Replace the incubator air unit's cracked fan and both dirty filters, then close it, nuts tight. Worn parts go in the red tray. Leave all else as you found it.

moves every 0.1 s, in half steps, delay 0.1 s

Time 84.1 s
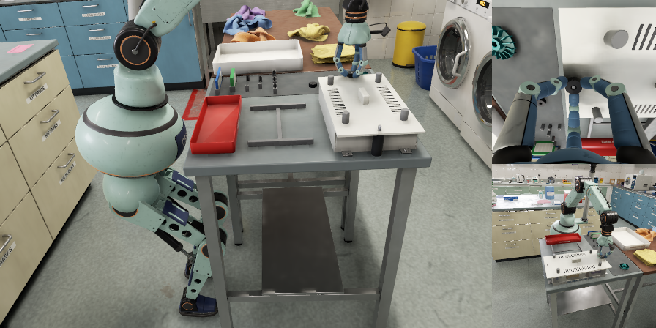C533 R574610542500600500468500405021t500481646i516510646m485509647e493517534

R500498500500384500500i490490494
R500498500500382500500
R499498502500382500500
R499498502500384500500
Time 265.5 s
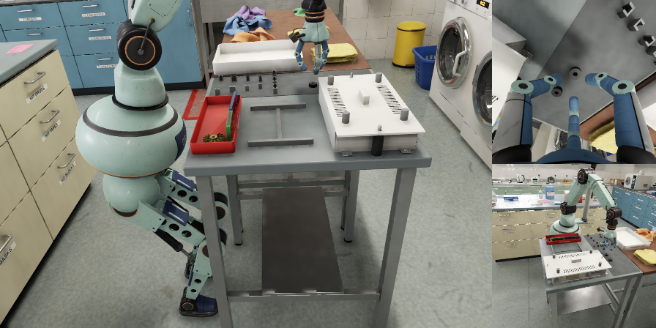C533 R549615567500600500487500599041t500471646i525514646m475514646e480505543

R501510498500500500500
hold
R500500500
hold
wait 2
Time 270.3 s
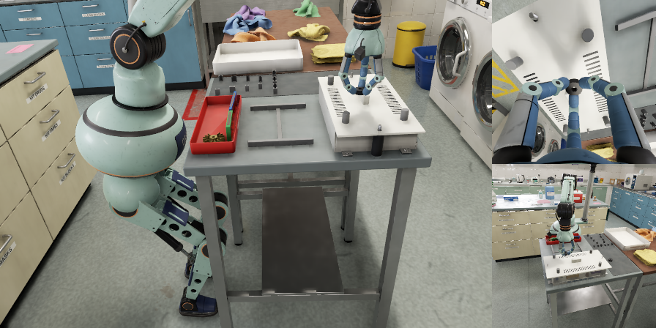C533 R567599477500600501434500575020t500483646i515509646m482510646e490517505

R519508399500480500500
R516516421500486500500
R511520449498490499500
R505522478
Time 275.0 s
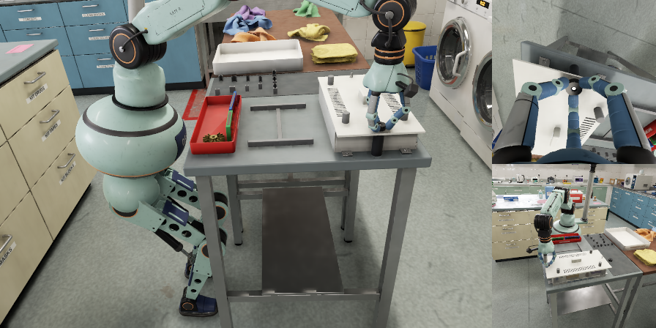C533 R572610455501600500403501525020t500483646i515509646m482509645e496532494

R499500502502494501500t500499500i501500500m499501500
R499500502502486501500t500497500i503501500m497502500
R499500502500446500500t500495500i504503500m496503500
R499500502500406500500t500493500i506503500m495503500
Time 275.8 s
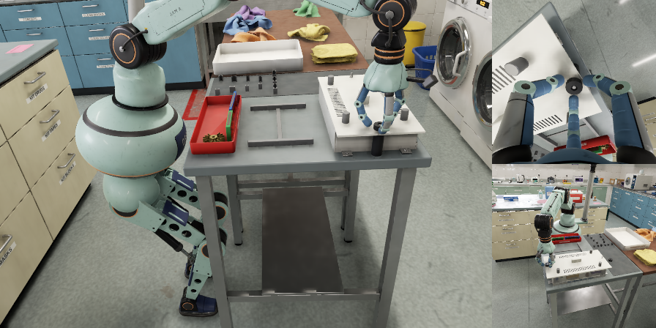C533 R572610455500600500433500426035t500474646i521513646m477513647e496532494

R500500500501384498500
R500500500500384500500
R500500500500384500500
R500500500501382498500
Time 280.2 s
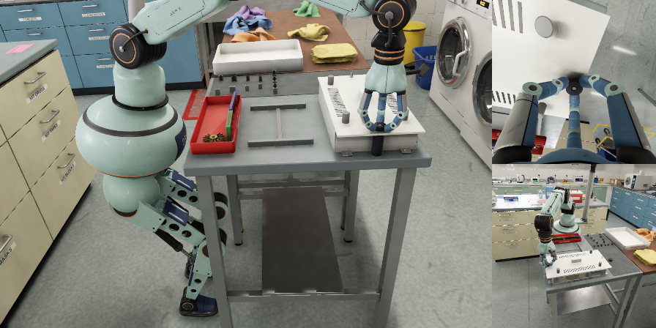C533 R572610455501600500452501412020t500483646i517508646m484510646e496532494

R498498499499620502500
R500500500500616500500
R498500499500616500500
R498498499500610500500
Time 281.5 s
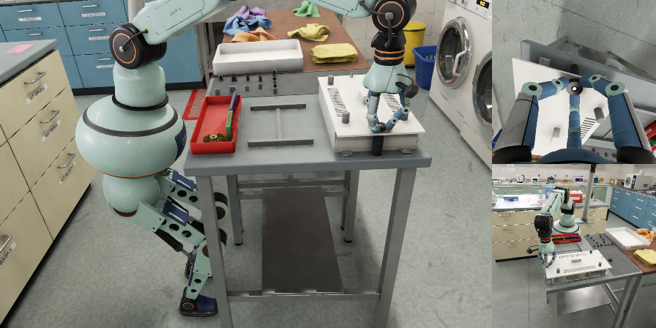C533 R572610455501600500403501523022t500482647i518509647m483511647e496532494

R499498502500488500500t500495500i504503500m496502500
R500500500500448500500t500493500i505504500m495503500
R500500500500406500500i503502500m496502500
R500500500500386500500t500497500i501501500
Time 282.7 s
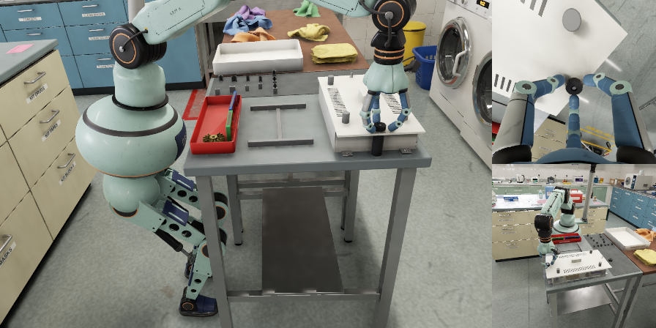C533 R572610455501600500536500407035t500475647i522512647m478513647e496532494

R500502500500382500500
R500500500500384500500
R500500500500384500500
R500500500500382500500
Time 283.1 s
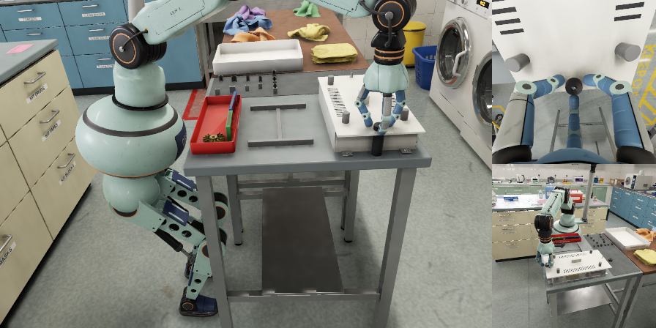C533 R572610455501600500596500470035t500475647i522512647m478513647e496532494

R500500500500386500500
R500500500500382500500
R500500500500382500500
R500500500500384500500
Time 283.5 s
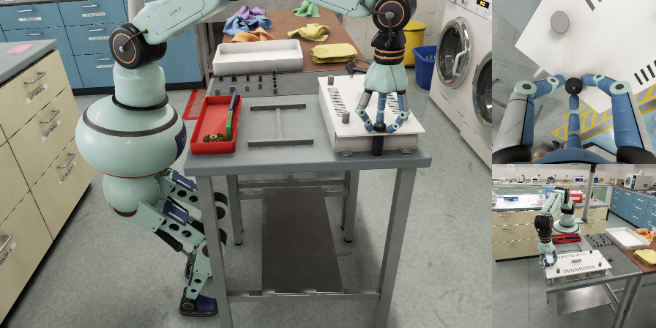C533 R572610455500600500584499555035t500475647i522512647m478513647e496532494

R500500500500384500500
R500500500500384500500
R500500500501384498500
R500500500501384498500
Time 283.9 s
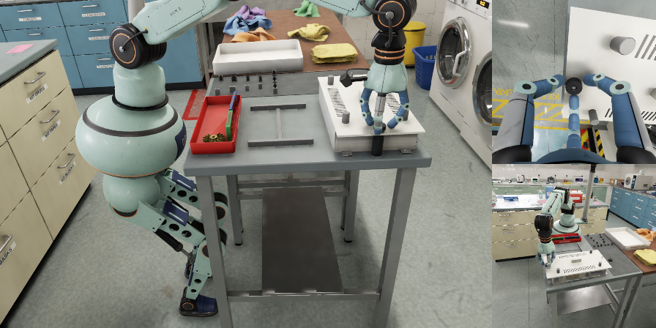C533 R572610455500600500521500598035t500475647i522512647m478513647e496532494

R500500500500382500500t500505500i496498500m504497500
R500500500500382500500
R500500500500390500500t500505500i496498500m504497500
R500500500500432500500t500505500i496498500m505497500
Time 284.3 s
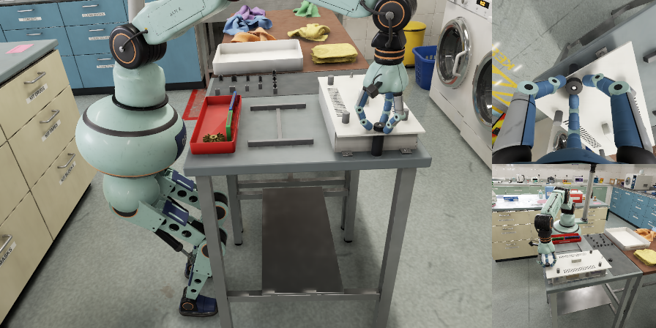C533 R572610455500600501437500578027t500479647i519511647m481511647e496532494

R500500500500486500500t500506500i496498500m505498500
R500500500500546500500t500500499i496498500m505498500
R500500500500594500500t500503498i497499498m503498498
R498502499500616500500t500507497i492496496m507495496
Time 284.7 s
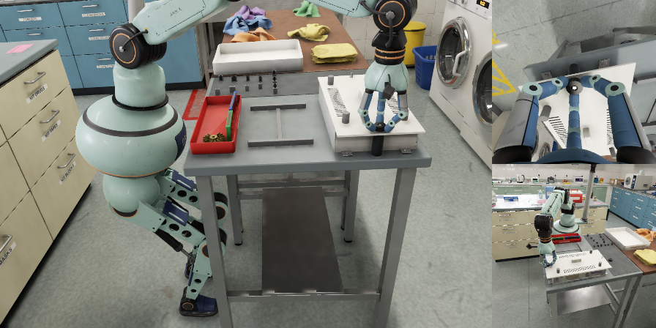C533 R572610455500600501452500588023t500480647i517509647m484510647e496532494

R498500499500616500500t500512496i488495494m511492494
R500500500499618502500t500512495i487494494m512491493
R500500500499618502500
R499500502500618500500
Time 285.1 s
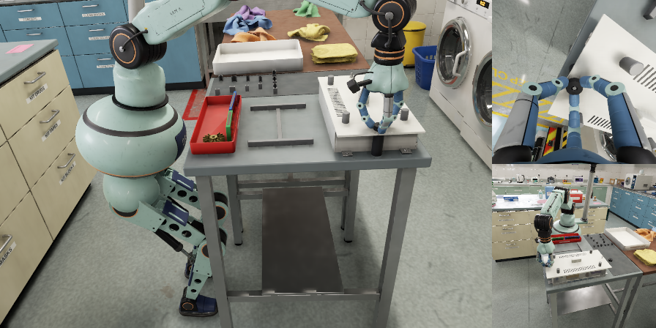C533 R572610455500600500539500592021t500482647i516509646m484510647e496532494

R499500502500616500500
R500500500500620500500
R502500501500618500500
R502500501500616500500
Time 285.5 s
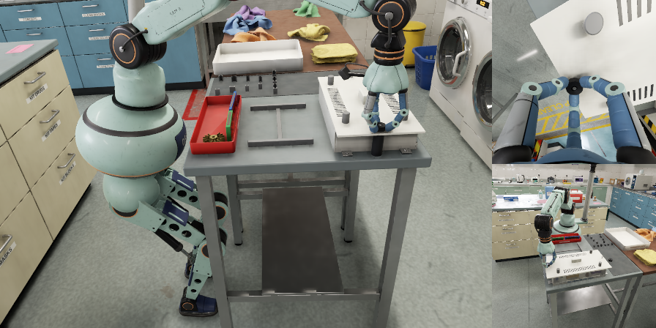C533 R572610455501600500593499538020t500482647i516509646m484509646e496532494

R502500501500616500500
R500500500500616500500
R500500500500618500500
R502500501500616500500
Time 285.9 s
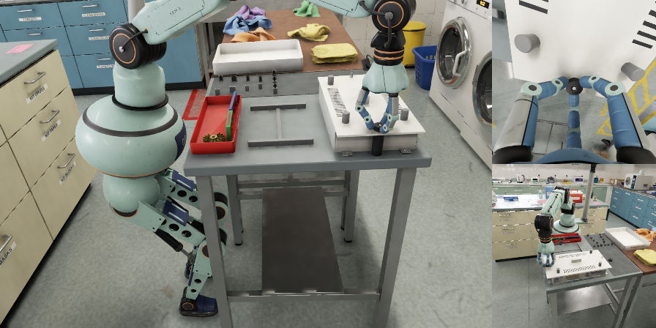C533 R572610455501600500588500452020t500482647i516509646m484509646e496532494

R502500501500616500500
R501500498500618500500
R501500498500618500500
R501500498500618500500
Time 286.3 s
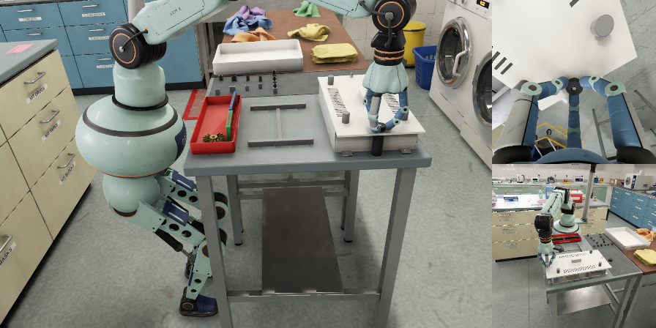C533 R572610455500600500517500401020t500482647i516509646m484509646e496532494

R501500498500618500500
R500500500500618500500
R500500500500618500500
R501500498500616500500
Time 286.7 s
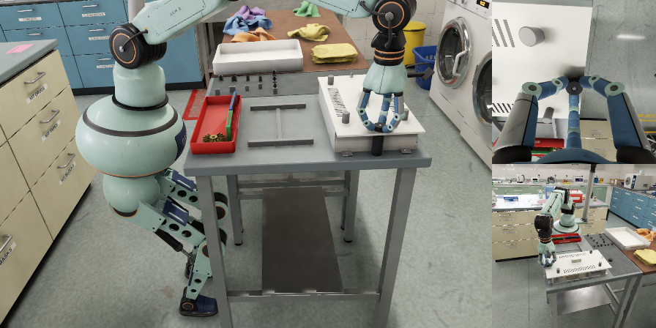C533 R572611455501600500433501426020t500482647i516509646m484509646e496532494

R500500500499616502500
R500500500499618502500
R500500500500610500500i488495494m511491493
R498500499500570500500
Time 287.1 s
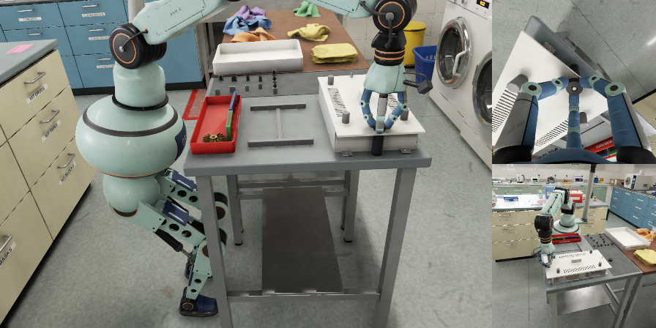C533 R572611455501600500401501514020t500482647i516509646m484509646e496532494

hold
R500500500500504500500t500509496i490496495m510492495
Rt500508497i492496496m509493496
Rm508494496
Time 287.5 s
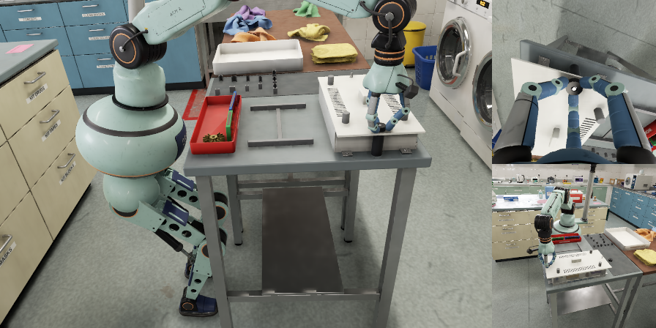C533 R572611455501600500403501525021t500482647i516510646m483508646e496532494

Rt500506498i494497498m506495497
R500498500500498500500t500502499i498499499m502498499
R500498500500496500500t500499500i501501500m499500500
R500500500500494500500t500497500i503502500m497502500
R500498500500488500500t500495500i504502500m496502500
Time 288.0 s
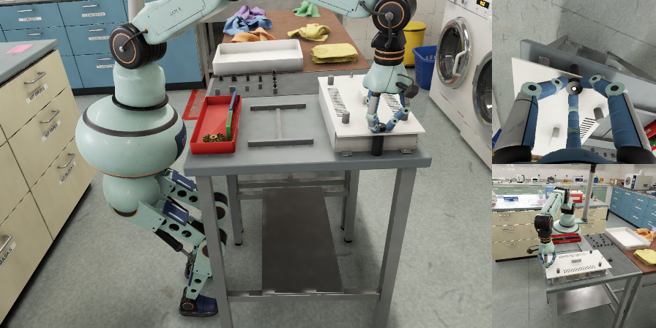C533 R572610455501600500402501522025t500480647i517511646m482509647e496532494

R500498500500448500500t500494500i505503500m495503500
R500500500500406500500i503501500m497503500
R500502500500386500500t500498499i502501500
R500500500500386500500
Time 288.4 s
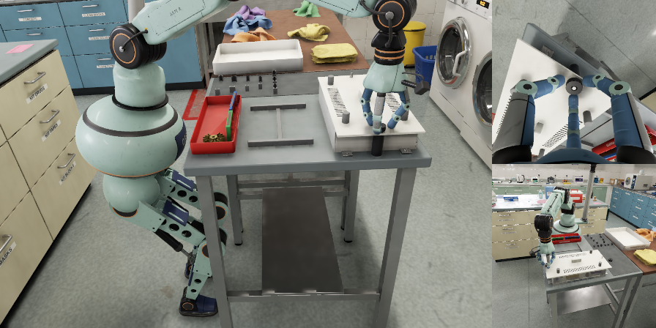C533 R572610455500600500403501474034t500474647i521513646m478512647e496532494

R500500500500382500500
R500500500501380498500
R500500500501382498500
R498500499500382500500
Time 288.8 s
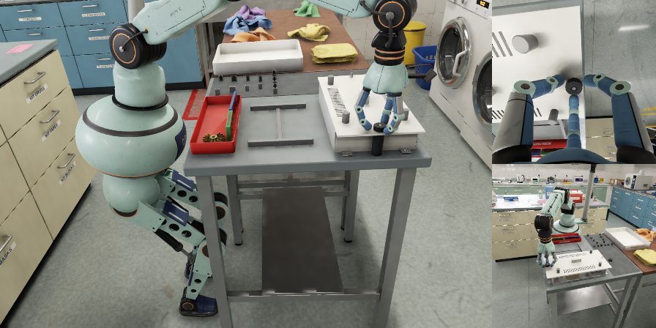C533 R572610455501600500470501405035t500474646i522513646m478513647e496532494

R500500500500382500500
R500500500500384500500
R500500500500384500500
R500500500500384500500
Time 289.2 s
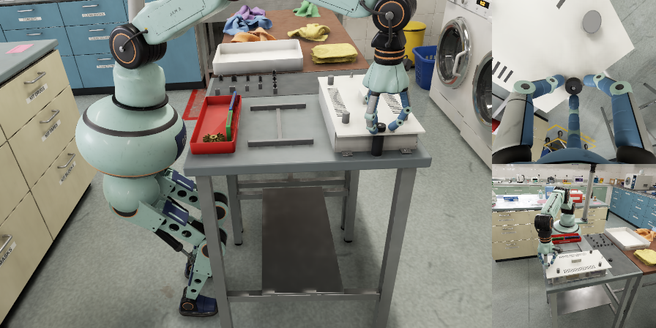C533 R572610455501600500556500417035t500474646i522513646m478513647e496532494

R500500500500382500500
R500500500500384500500
R500500500500386500500
R500500500500382500500
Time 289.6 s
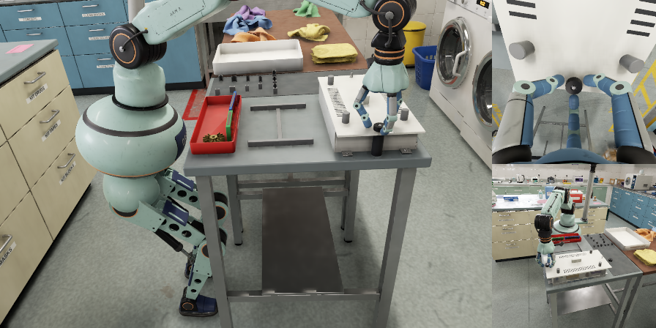C533 R572610455501600500598499480035t500474646i522513646m478513647e496532494

R500500500500380500500
R500500500500384500500
R500500500500384500500
R500500500500382500500
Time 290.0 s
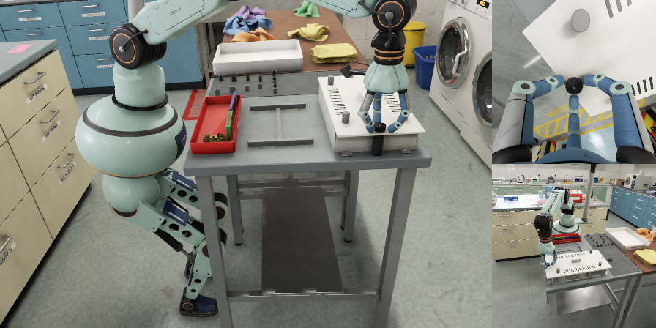C533 R572610455501600500577500564035t500474646i522513646m478513647e496532494

R500500500500382500500
R500500500500386500500
R500500500500382500500
R500500500500380500500t500504500i496497500m505497499
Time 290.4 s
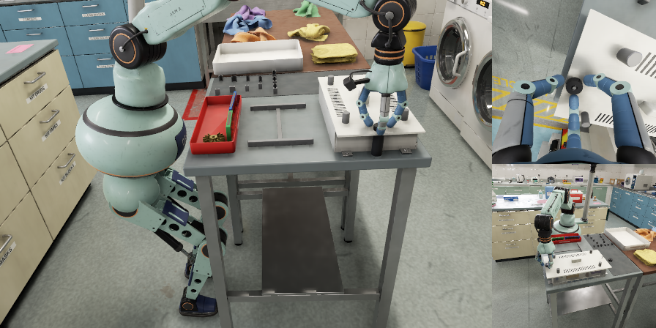C533 R572610455500600500487500599035t500474646i522513646m478513647e496532494

R500500500500384500500
R500500500501392498500t500504500m505497500
R500500500501432498500t500504500i496498500m504498500
R500500500500484500500t500504500i496498500m504498500
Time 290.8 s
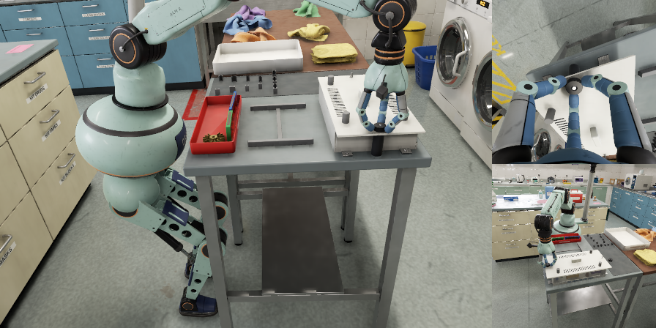C533 R572610455501600500424500565026t500479646i518510647m482510647e496532494

R500500500500546500500t500504501i499500500m500501500
R500500500500594500500t500502501
R500500500499614502500t500503498i494497497m505496497
R500502500499620502500t500506496i489494495m511493495
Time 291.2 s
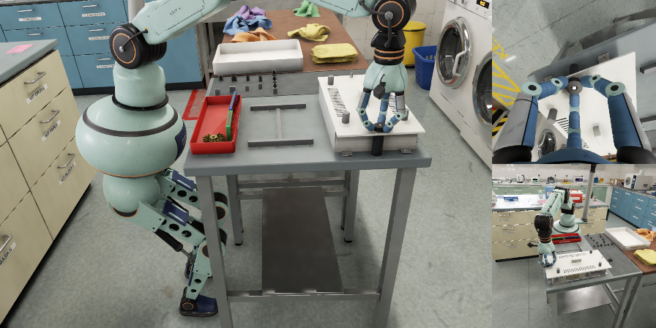C533 R572610455501600500461500592024t500481648i518510647m482511647e496532494

R500502500500620500500t500510494i486493493m513492493
R500500500500616500500t500509496m512493495
R500500500500616500500m511493495
R500500500500618500500
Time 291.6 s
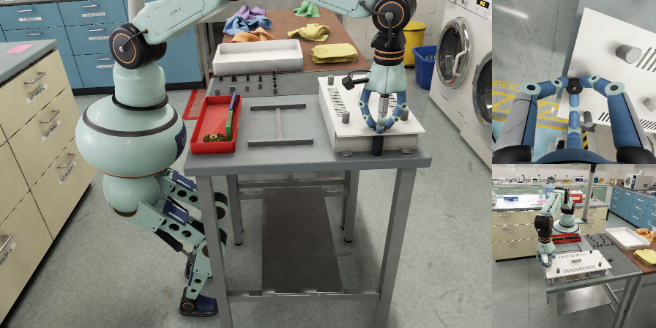C533 R572610455501600500548500588021t500481646i517508646m485509646e496532494

R500500500500618500500
R500500500500618500500i487495494
R500500500502618501500
R500500500502620501500
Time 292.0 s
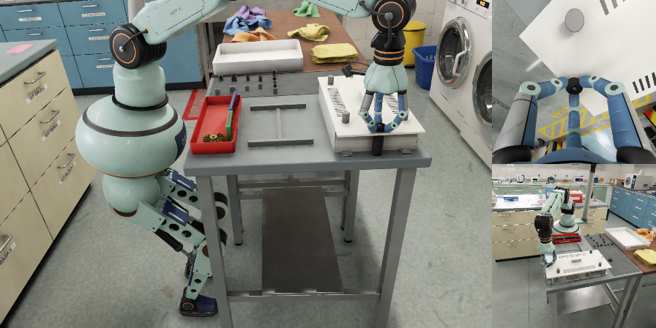C533 R572610455501600500600499506021t500481646i517508646m485509646e496532494

R500500500500620500500
R500500500499618502500
R500500500499616502500
R500500500500618500500
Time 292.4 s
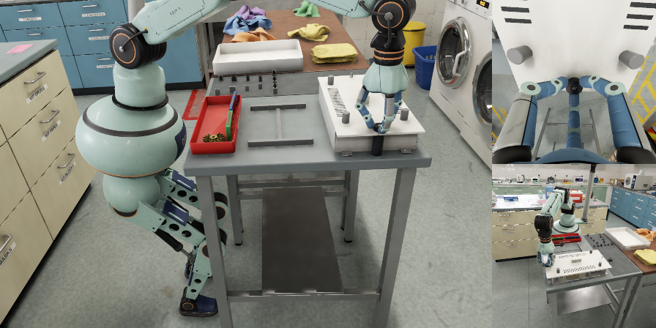C533 R572611455500600500567500426021t500481646i517508646m485509646e496532494

R500500500500618500500
R500500500500618500500
R500500500500620500500
R500500500500618500500
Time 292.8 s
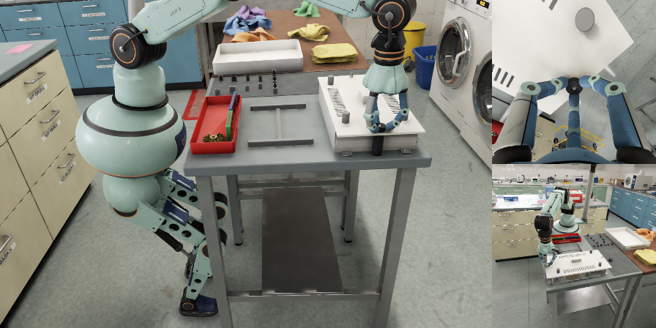C533 R572611455501600500495500400021t500481646i517508646m485509646e496532494

R501500498500618500500
R500500500500618500500
R500500500500620500500
R500500500500616500500
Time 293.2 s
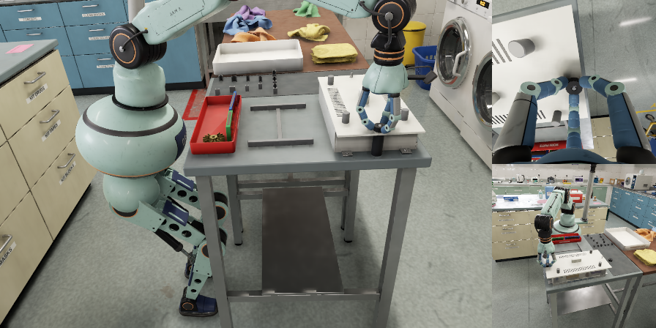C533 R572611455501600500418501442021t500481646i516508646m485509646e496532494

R500500500500616500500
R500500500499608502500
R500500500499568502500
R500500500500522500500t500510496i487496495
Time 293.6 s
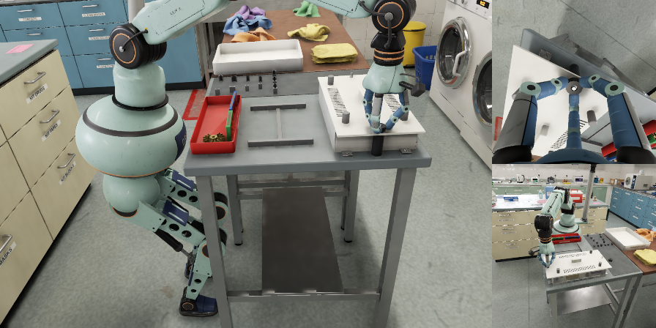C533 R572611455500600500403500522021t500481646i516508646m485509646e496532494

Rt500508496i489497496m509494496
Rt500507497i491498497m507495497
R500500500500500500500t500505498i493498498m505496498
R500500500500498500500t500502499i498499499m502499499
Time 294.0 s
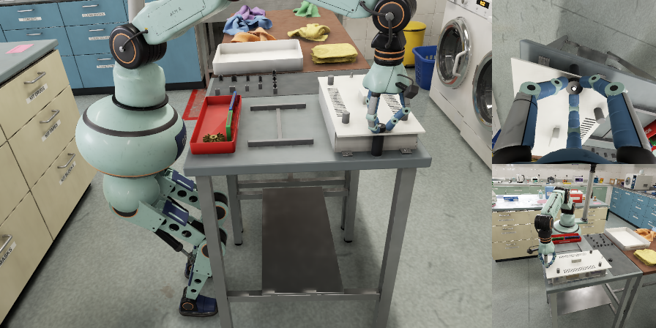C533 R572611455500600500403500524021t500481646i516509647m484509647e496532494

R500500500500496500500t500499500i501500500m499500500
R500500500500496500500t500497500i503501500m498502500
R500500500500488500500t500495500i504502500m496503500
R500500500500448500500t500495500i505503500m495503500
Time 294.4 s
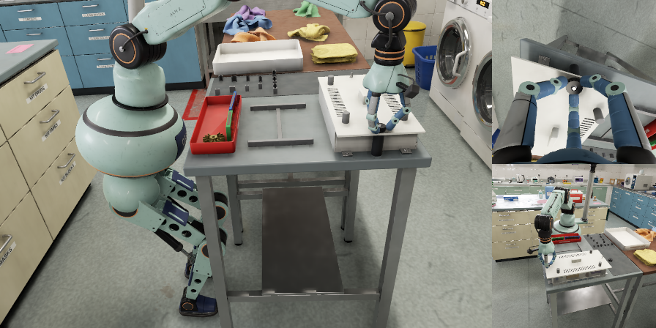C533 R572611455500600500402500520026t500479646i518510647m482510647e496532494

R500500500501406498500t500497500i503503500
R500500500501388498500
R500500500500384500500
R500500500500384500500
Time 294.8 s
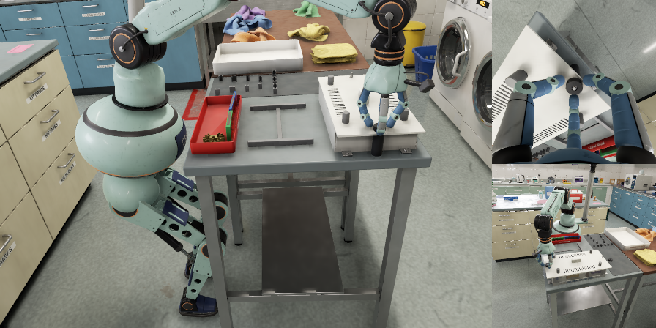C533 R572611455501600500418501443034t500475646i522513647m478513647e496532494

R500500500500384500500
R500500500500382500500
R500500500501382498500
R500500500501382498500
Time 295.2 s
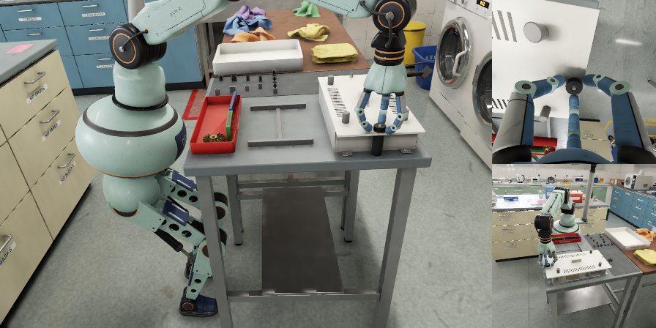C533 R572611455500600500482500402035t500475646i522513647m478513647e496532494

R498500499500384500500
R500500500500382500500
R500500500500386500500
R500500500500384500500
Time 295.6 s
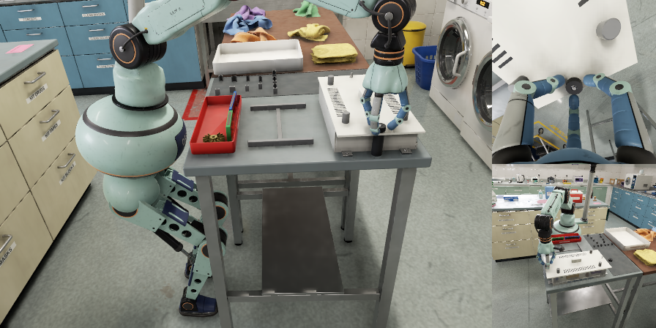C533 R572611455501600500565500424035t500475646i522513647m478513647e496532494

R500500500500384500500
R500500500500384500500
R500500500500382500500
R500500500500382500500
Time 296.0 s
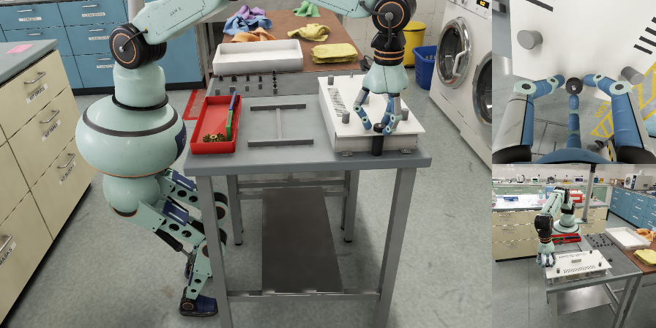C533 R572610455501600500599499513035t500475646i522513647m478513647e496532494

R500500500500382500500t500504500i495497500m505497500
R500500500500382500500
R500500500500394500500t500504500
R500500500500432500500t500504501i495497500m505497500
